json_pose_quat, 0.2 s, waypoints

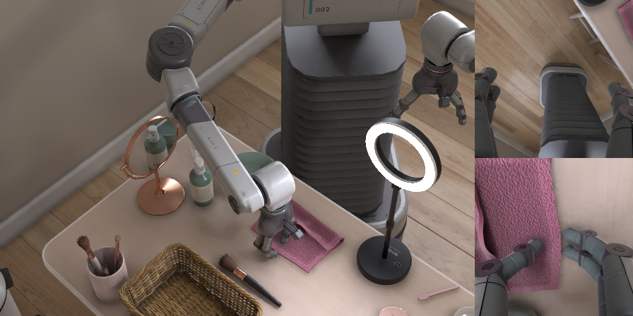R 635 -224 17, -3 3 -100, 67 -74 -4, 23, tips 0 -21 145, 12 19 146, -12 19 147. L 499 118 277, 0 0 -100, 0 -100 0, 126, tips 0 75 145, 12 -74 147, -12 -74 147. Camera 1694 -290 1543, -66 -1 -75, 4 100 -4
{"right": {"position": [0.635, -0.224, 0.017], "rotation": [0.017, -0.934, -0.357, 0.007], "gripper": 0.023, "thumb": [0.000, -0.021, 0.145], "index": [0.012, 0.019, 0.146], "middle": [-0.012, 0.019, 0.147]}, "left": {"position": [0.499, 0.118, 0.277], "rotation": [0.000, -1.000, 0.000, 0.001], "gripper": 0.126, "thumb": [0.000, 0.075, 0.145], "index": [0.012, -0.074, 0.147], "middle": [-0.012, -0.074, 0.147]}}

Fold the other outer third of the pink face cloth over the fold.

{"right": {"position": [0.634, -0.223, 0.014], "index": [0.012, 0.020, 0.147]}}
